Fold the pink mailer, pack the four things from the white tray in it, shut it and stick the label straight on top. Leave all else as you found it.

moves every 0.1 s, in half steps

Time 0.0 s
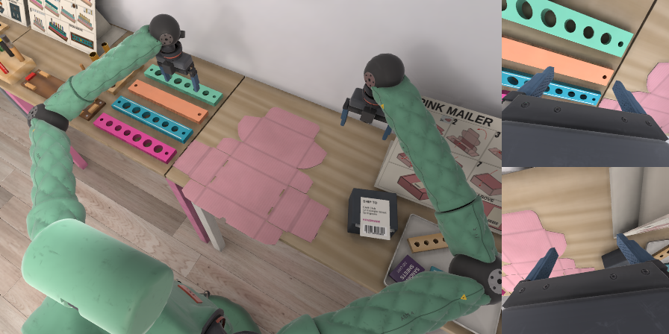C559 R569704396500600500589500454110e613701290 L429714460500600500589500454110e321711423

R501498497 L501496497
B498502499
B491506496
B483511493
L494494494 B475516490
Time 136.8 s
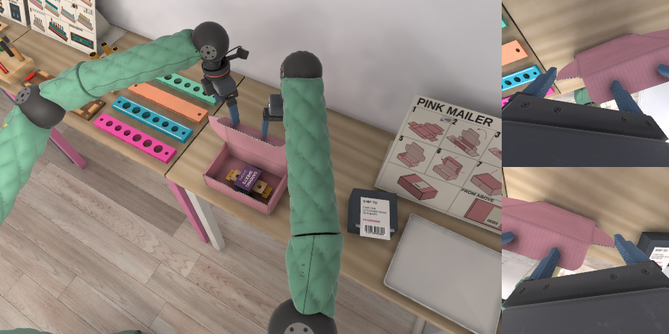C559 R512687381487599499599513504102e510660258 L473687404506599488546487412102e348665398

R490546480500494504500 L490546480496506498500e496538509
R494546487501500506494 L493548488494500499493e500536507
R494534490500512504500 L495536492496488498500
R493518488499526503486e506514499 L494520490499476498486
R490508485499534503500e507510493 L492508486499466498500
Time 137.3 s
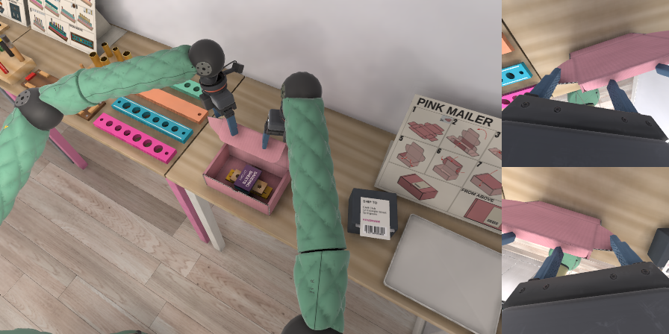C559 R510696378482598502598518493088e515667253 L471696400511598486555482418088e343671401

R490502485499534503485e506508491 L490502485497464499486
R485500488499534503500 L496502482497464499500
R482498490501534506476 L502500480495468496476
R475498497503522512500 L510500478491480489500
R473496503504506518500 L515496479487494487500
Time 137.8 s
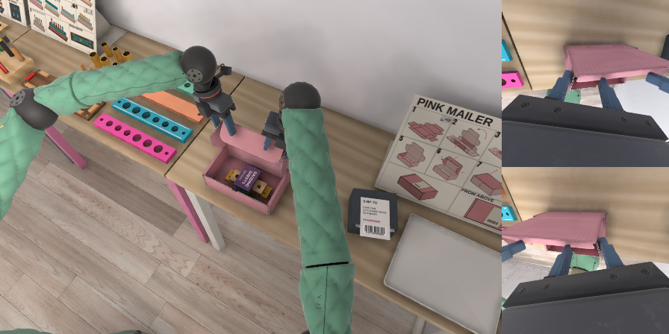C559 R506696376476597508592525469053e518668247 L471696396519597484572475435053e338673403

R479496504504500514500 L512498485491500489500
hold
L510500489498500497500
R486498504502498503507
R485498502 L510500489497504495515
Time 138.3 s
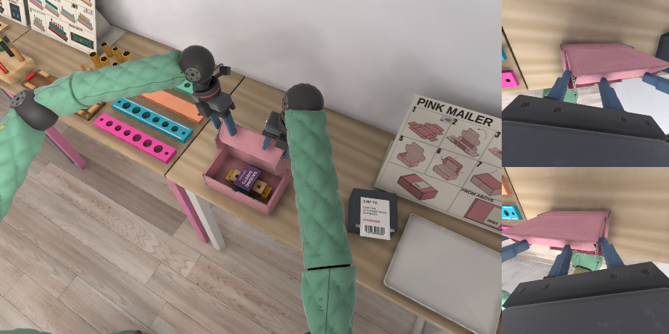C559 R506696376474596509591528469053e518669246 L472696396521596482572472436054e337674403

R481502496504496500500 L504498481489512490503
R475504487508492497500 L500496469480520484512
R476508480510492494500 L497498464479518482500
R473512479510494494500e511510479 L499500461482508483513
R473516477512492493500 L503504460489490486500e483528506
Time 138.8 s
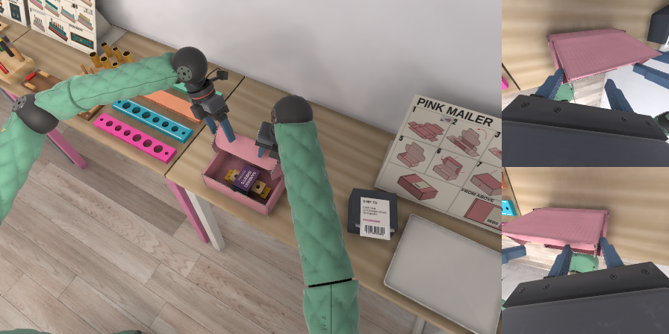C559 R502698370480597515594523474053e521669239 L470696389528591468564458435078e334681405

R474518474512492490500 L504508462495476489510
R471524473513492487500 L509516459502470496500
R475530471513494487500 L509524459506470506500
R474540469515494483500 L507532455506474510500
R473548468518492479500 L505540455506478510500
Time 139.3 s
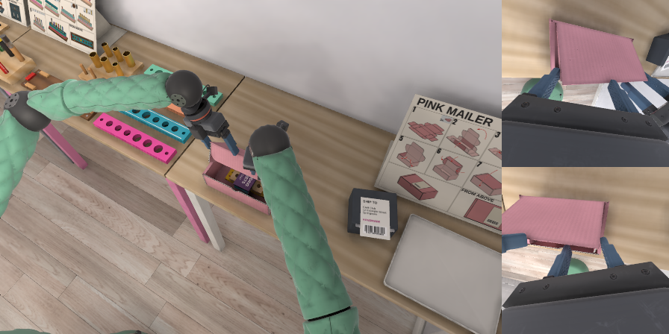C559 R498705362497597525598508481054e525671227 L469702381529594483581466452091e330678405

R471550473516494480500e512520466 L501544460506484510500e521500496
R471548480515494483500e508520476 L499544465505490511509e528500496
R474542488515494486500e508522486 L502542473507496515500
R479538489511496488514 L502540477507502515515
R486522485507494496500 L499536487504506510500
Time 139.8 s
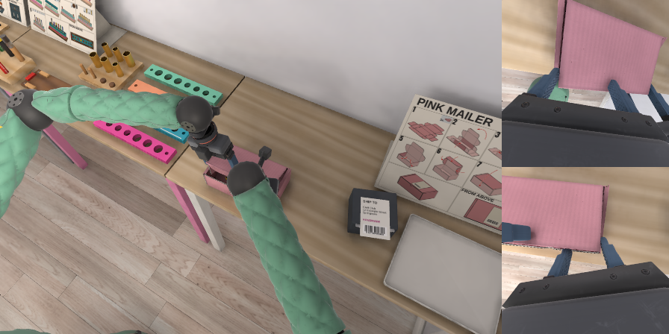C559 R496717356513592536598493481053e528674217 L467714376517598492587481455091e334675404

R493504478504494500500 L494532494501510506500
R504476469503496501504 L491528496506508513500
R514452465 L491526494514502522500
R519446462 L493522493517500527500
R524454464501496497492e503494470 L492518495515500528500
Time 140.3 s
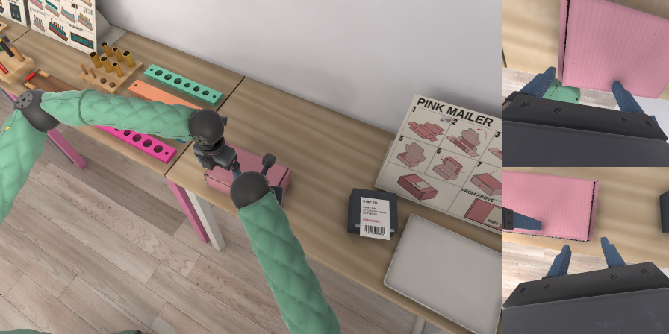C559 R499710347513592538598494483052e529674208 L466721374501600500587499450106e341674402

R549470462504480483500e505502452 L494516499511500521500
R576484459509464469500e508512429 L496510500507502512460
R590492455511456460500e507524418 L501476502503510505460
R590492455511454458500e505530414 L509444504501522502460
R588490456512454459500e501528415 L521442508500540500460
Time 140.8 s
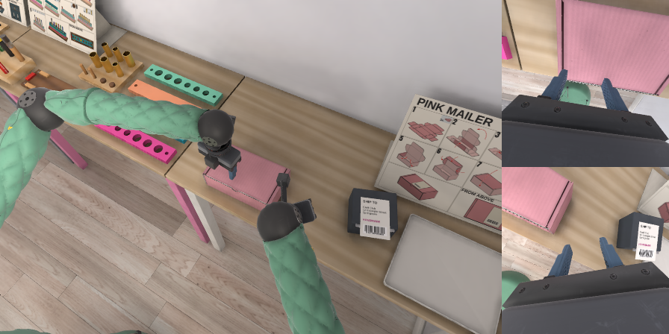C559 R520707336524582551592464516052e530676187 L467715375494600505580508441054e347670400

R590490455512454459500 L532458510497556499460
R589494458512456459500 L537472514497564499468e541502486
R585498463512456459500 L537474514497566499500e543500485
R586504465513456457500 L537472514499566498500e543504485
R587512469514456458500 L538472512499566498500e544506484
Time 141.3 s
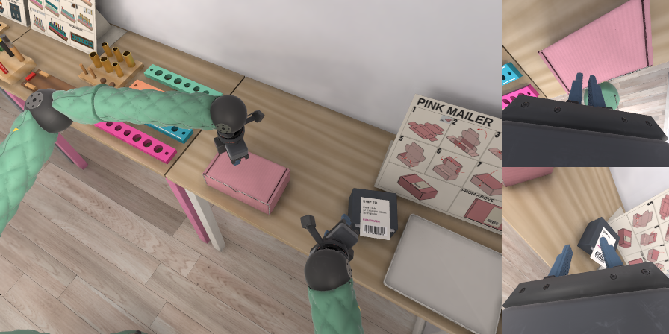C559 R544707325527566570558431543052e527684162 L478708378497600505532506406012e354668396

R586522475512456459500 L538472512499566498500e546506483
R584526476512456459500 L536472513499566498500e546508483
R576528478510460463500 L534476512499560498500e543506482
R570524480509464466500 L530476510499554498500e543504482
R548514486507472474500 L530474510499556498500e545506481
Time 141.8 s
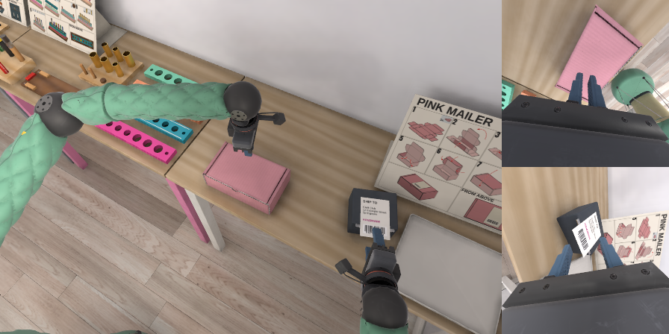C559 R566715318518552584514414550052e524692150 L488702381501600504476504403012e362667392

R522504493 L532474510497560499500e547504477
R503498498502498496500 L527480509499548498500
R496494500502500499500 L511488503500524500500
hold
R496496500
hold
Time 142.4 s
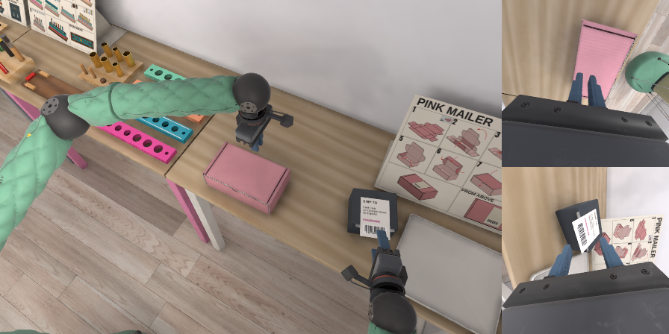C559 R568715318517550585509413549052e523693149 L493699382501600503450503414012e368667389

hold
L497496499
L494494499
hold
L494494499
hold
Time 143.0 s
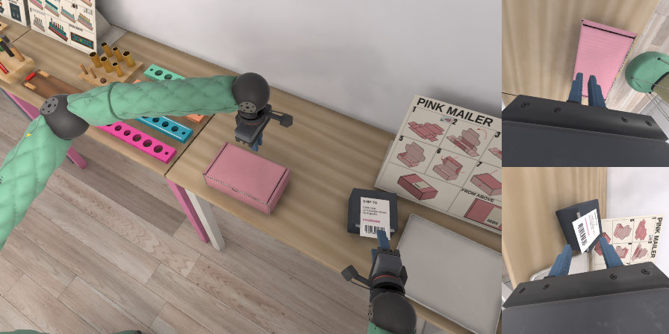C559 R568715318517550585509413549052e523693149 L493698382501600503450503414012e367667390

hold
R498498504
R499512524
R502524544
R502522541
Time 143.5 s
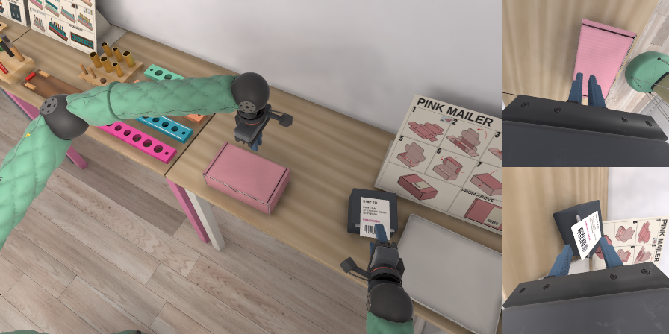C559 R568719324516550585509413549052e525693154 L493698382501600503450503413012e367667390

R500510523500500500460
R499500510500500500460 L496496498
R497496502500500500460
R497496499500500500460
R498496504
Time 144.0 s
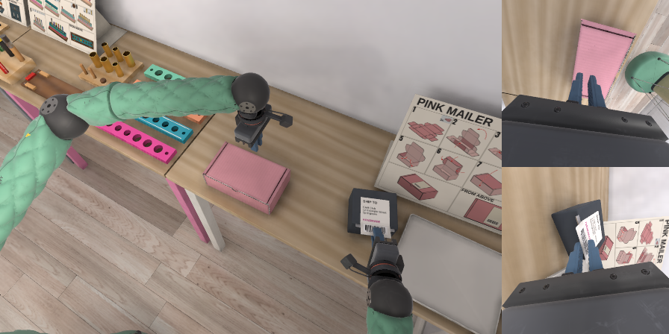C559 R569720326516550585510413549011e526694156 L493698382501600503450503414012e367667390

hold
hold
hold
hold
R496502498497500499500
R496498498
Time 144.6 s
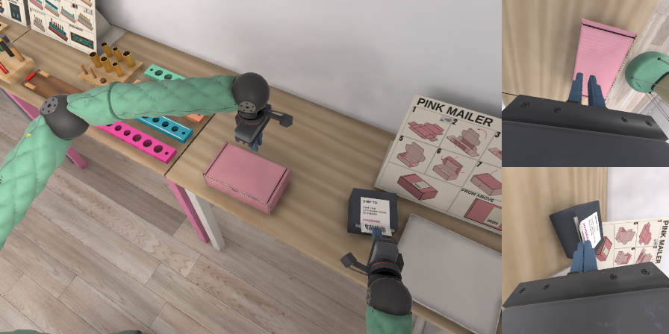C559 R569720326516549586509413548000e526694157 L493698382501600503450503413012e367667390

R496476498
R496446498
R494418499e503478517
R488406500e504470521
R465426512500504500500
